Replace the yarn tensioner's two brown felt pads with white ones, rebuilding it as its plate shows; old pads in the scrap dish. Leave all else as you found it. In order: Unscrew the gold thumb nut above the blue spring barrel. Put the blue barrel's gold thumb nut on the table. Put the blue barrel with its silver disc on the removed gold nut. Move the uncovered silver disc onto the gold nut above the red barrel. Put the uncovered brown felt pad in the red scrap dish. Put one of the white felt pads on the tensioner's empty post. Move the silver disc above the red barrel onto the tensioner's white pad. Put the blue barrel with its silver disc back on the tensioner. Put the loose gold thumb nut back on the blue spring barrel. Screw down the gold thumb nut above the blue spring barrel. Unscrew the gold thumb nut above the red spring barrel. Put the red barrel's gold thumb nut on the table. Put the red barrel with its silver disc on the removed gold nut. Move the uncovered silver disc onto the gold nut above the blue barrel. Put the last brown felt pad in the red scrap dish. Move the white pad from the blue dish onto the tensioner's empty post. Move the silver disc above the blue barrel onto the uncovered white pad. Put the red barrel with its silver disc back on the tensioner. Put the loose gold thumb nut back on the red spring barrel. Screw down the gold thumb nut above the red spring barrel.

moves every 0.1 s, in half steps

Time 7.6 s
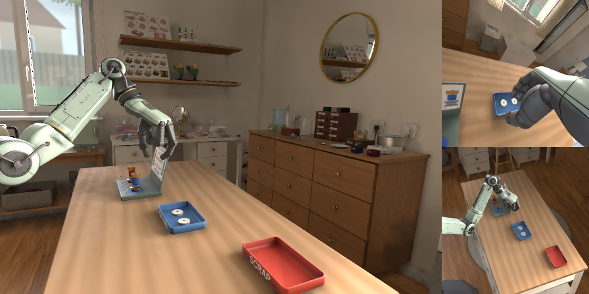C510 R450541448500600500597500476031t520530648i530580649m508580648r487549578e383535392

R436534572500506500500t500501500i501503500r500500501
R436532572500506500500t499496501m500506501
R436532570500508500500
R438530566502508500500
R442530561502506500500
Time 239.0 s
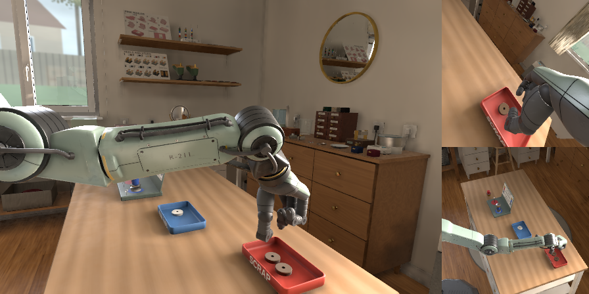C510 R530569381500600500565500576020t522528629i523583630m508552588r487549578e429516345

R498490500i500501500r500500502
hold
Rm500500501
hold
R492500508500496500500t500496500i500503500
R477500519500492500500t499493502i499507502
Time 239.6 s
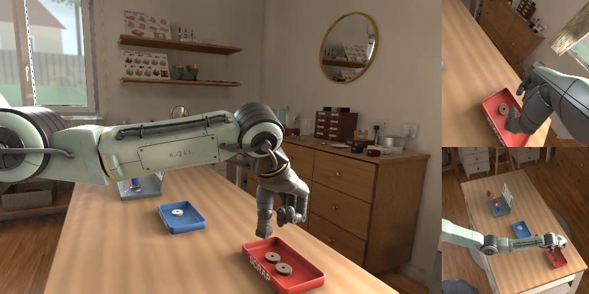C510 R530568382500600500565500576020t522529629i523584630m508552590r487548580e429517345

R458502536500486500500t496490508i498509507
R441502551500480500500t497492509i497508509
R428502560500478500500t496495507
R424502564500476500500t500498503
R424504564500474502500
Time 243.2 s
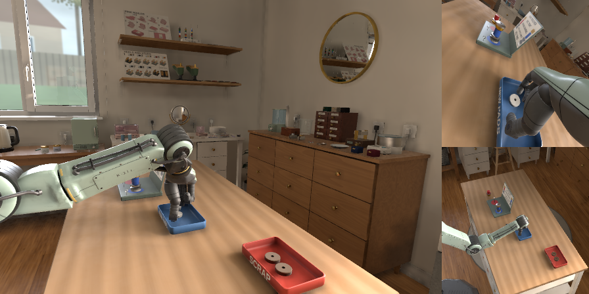C510 R469582431500600500501500600032t521521633i521591635m508552590r487548580e399542362

R503500514t501503499i500501500
R503500512t500501501i500500501m500500498r500500498
R502500508t500497500i500498498m500501500r500500499
R502502504t501501497i501497497r500500501
R500508500t501502498i501498499m500500501r500500501
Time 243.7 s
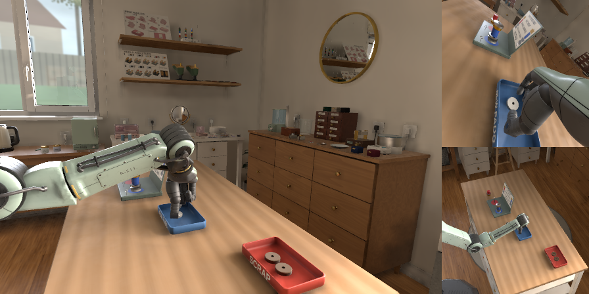C510 R470582434500600500501500600027t521524630i522587631m508553589r487548579e400541364

R500512500i500497500
R500514500t500504500
R500512500t500502499i500498499m500500499
R500508500t500501500i500499500m500500499
Rt500499500m500500501
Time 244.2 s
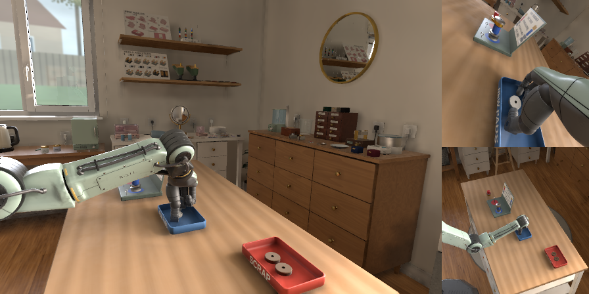C510 R470585434500600500501500600021t522528628i523584630m508553589r487548580e399541364

Rt500501500i500498500m500500499r500500499
Rt501504499i501495499m500500496r500500496
Rt501506499i501494499
Rt500500501i500500501m500500502r500500501
Ri500501501
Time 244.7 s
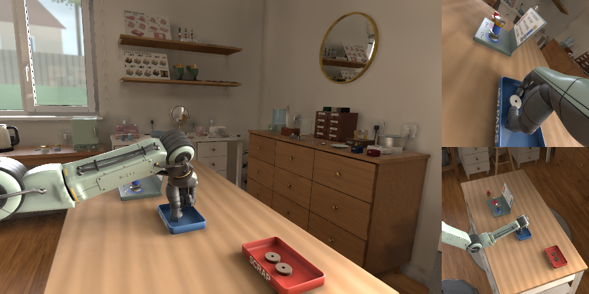C510 R470586434500600500501500600017t523530629i523580630m508552588r487548578e399541364

Rt500501500i500499500m500500502r500500502
Rt500505498i500496499m500500496r500501497
Rt500506498i500494499r500500496
Ri501495499m500500496
Rt500505499i501495499m500500496r500500497
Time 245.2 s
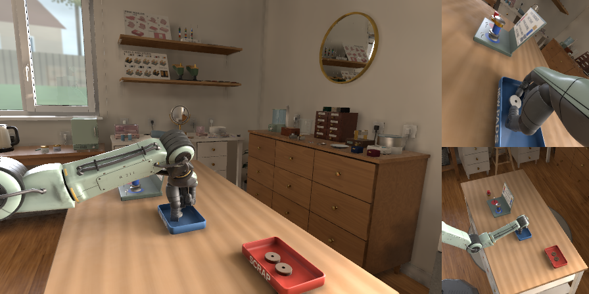C510 R470586434500600500501500600014t522532628i523578630m508552585r487549575e399541364

Ri501495499m500500496r500500497
Rt500505499i501494499m500500496r500500497
Rt500505498m500500496r500501497
R500488498
R500474498t500505498m500501497r500501497
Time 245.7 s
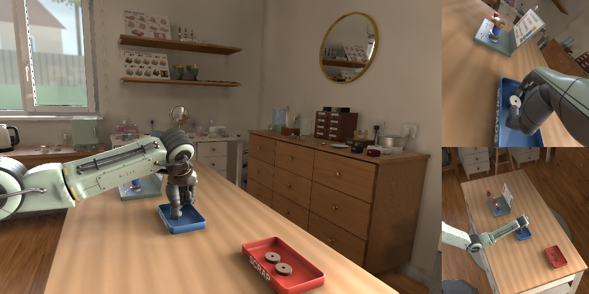C510 R470584434500600500501500600012t523534628i524578631m508553578r487550571e399541364

R498460504
R492456508500502500500i501494497m500501498r500501498
R479460517500506500500
R466468528500508502500r500502499
R451472541500512502500
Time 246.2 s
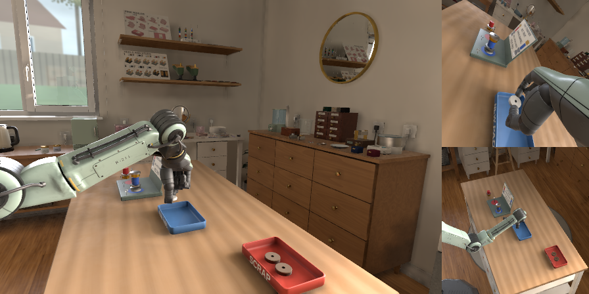C510 R464573438500600500507500600013t523534628i524578630m508554576r487552568e397542365

R441474553500514500500
R432474560500516500500
R430470566500520500500
R428470568500520500500
R430468570502520500500
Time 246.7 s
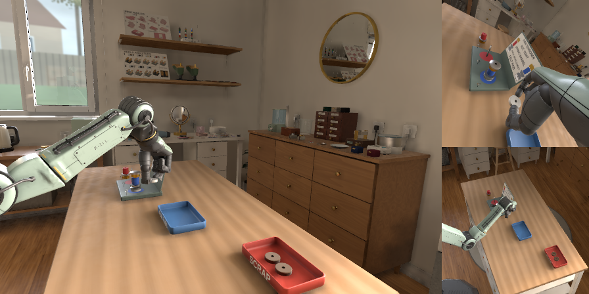C510 R445565456500600500524500597013t523534628i524578630m508554576r487552568e387545372

R432468572502520500500
R434468574500520500500
R437466576500520500500
R441466579500520500500
R445468581500520500500
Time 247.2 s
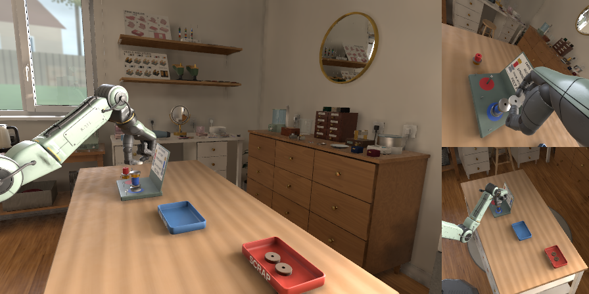C510 R428556477500600500543500590013t523534628i524578630m508554576r487552568e379542384

R449468581502518500500
R453474579502518500500
R455484576500518500500
R464510560500516500500
R475538543500510500500
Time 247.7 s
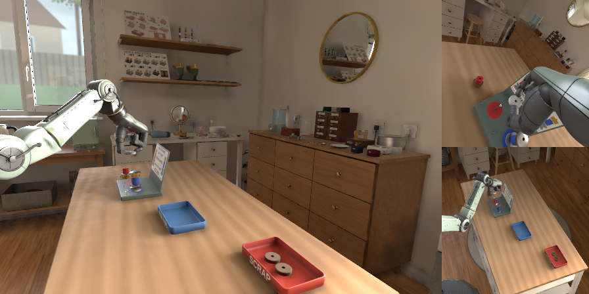C510 R417553496500600500556500583013t523534628i524578630m508554576r487552568e373535398

R487552521502506500500
R498554506
R502546498
R500534498
R500520498
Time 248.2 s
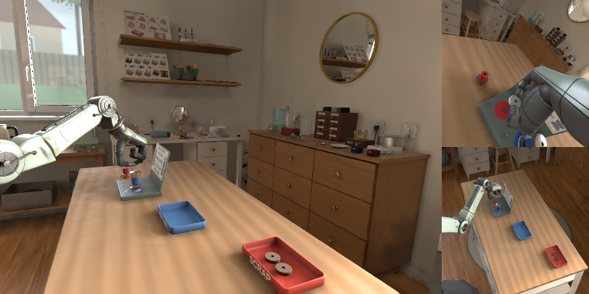C510 R415566499500600500559500581013t523534628i524578630m508554576r487552568e370537396

hold
hold
hold
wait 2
R502502498498500498500
R502504498
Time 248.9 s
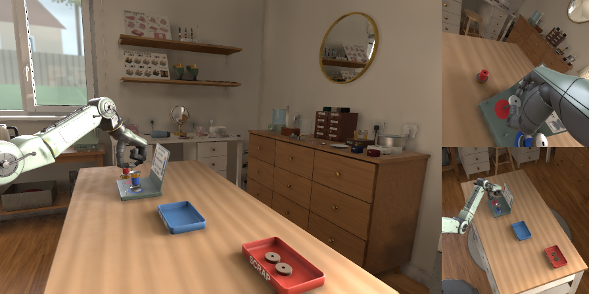C510 R415567499500600500559500581013t523534628i524578630m508554576r487552568e370537396

R500506500
R498506500
R500504500
R500502500
Rt501504499i501493497
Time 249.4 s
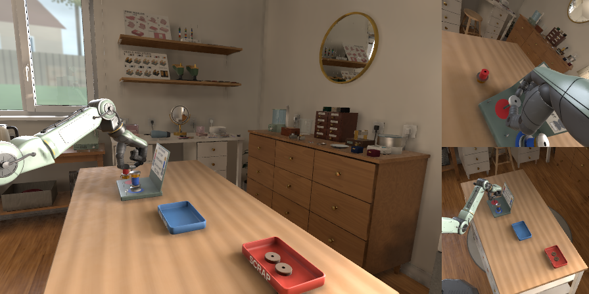C510 R415568499501600500559500581013t523534628i524578630m508554576r487552568e370538396

hold
hold
hold
R500494498
R500488498
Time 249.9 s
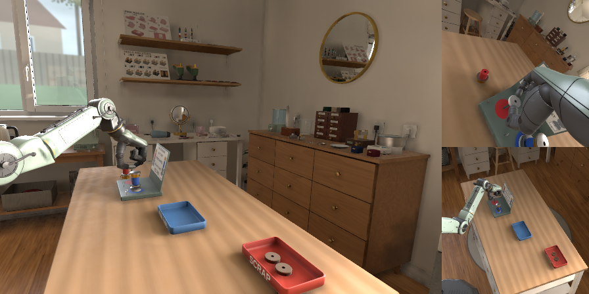C510 R415568499501600500559500581013t523534629i524577630m508554576r487552568e370538396

R500490500
hold
hold
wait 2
R502484496
R505470488500500502500
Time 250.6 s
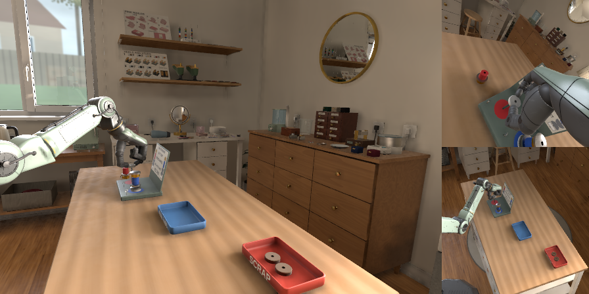C510 R415565498501600500559500581013t523533629i524577630m508554576r487552568e370537396

R512466473
R521470457
R527480446
R527490442
R527494444
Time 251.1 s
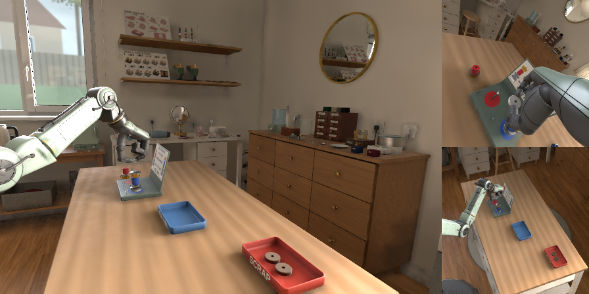C510 R420559488500600500559500581013t523533629i524577630m508554576r487552568e373540391

R525498447
R521508455
R516520463
R509522481
R504522492
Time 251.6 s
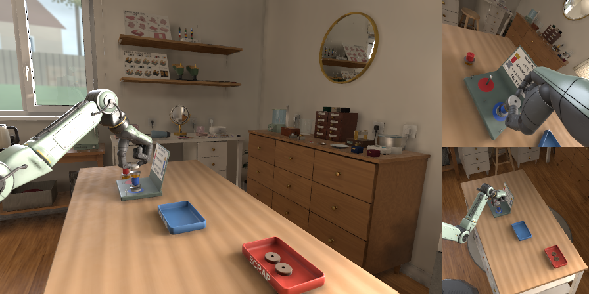C510 R426561476500600500559500581013t523533629i524577630m508554576r487552568e374545383

R502512500
R500504500
hold
hold
hold
R500506500
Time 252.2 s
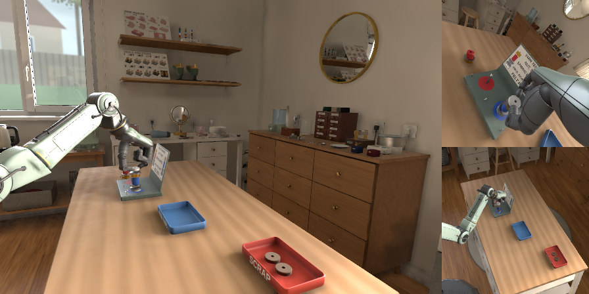C510 R426563475500600500559500581013t523533629i524577630m508554576r487552568e373545383

R502508500
R502506500
hold
Rt499504499
hold
